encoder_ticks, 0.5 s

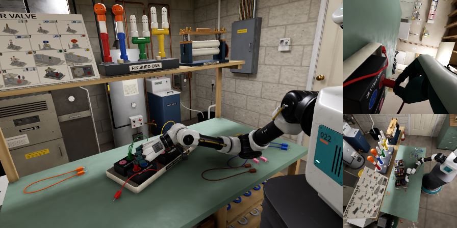R joints 9 41 111 50 -42 -71, 575 -369 95, 80 -31 -51, 41 91 10, 0, tips 14 39 124, 17 55 126, 6 45 63, -10 42 56, -22 42 51. Torso joints 327. Base. Camera 427 356 547, -2 -95 -32, -100 4 -6
2153,2516,3307,2621,1567,1237,0,14,39,124,17,55,126,6,45,63,-10,42,56,-22,42,51,327,0,0,2048

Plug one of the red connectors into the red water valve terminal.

2152,2513,3294,2626,1561,1230,0,17,57,117,20,33,117,6,44,64,-11,44,55,-21,41,51,326,0,0,2048
